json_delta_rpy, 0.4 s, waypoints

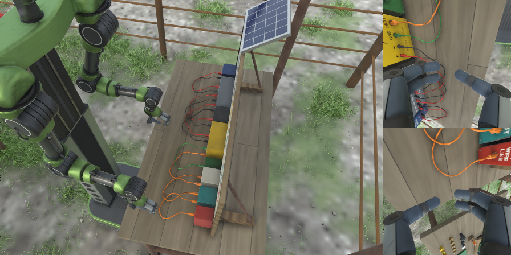R 395 -241 973, 41 -3 -91, 91 1 41, 24, tips 0 -21 130, 12 20 131, -12 20 131. L 293 228 992, 41 1 -91, -91 2 -41, 25, tips 0 22 129, 12 -20 130, -12 -20 130. Base. Camera 696 -557 2248, -16 53 -83, 96 29 0

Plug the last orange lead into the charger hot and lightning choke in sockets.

{"right": {"position": {"x": 0.9, "y": -0.3, "z": -0.4}, "rotation": {"roll": 0.0, "pitch": 0.1, "yaw": 0.1}, "grip": 0.20, "thumb": {"thumb_x": 0.0, "thumb_y": 0.1, "thumb_z": 0.1}, "index": {"index_x": 0.0, "index_y": 0.3, "index_z": 0.1}, "middle": {"middle_x": 0.0, "middle_y": 0.7, "middle_z": 0.1}}, "left": {"position": {"x": -1.2, "y": 1.0, "z": 0.7}, "rotation": {"roll": -0.2, "pitch": -0.1, "yaw": 0.7}, "thumb": {"thumb_x": 0.0, "thumb_y": 0.7, "thumb_z": 0.6}, "index": {"index_x": 0.0, "index_y": -0.6, "index_z": -0.5}, "middle": {"middle_x": 0.0, "middle_y": -0.1, "middle_z": -0.1}}, "base": {"forward": -0.1, "left": 0.1, "turn_left": 0.0}}
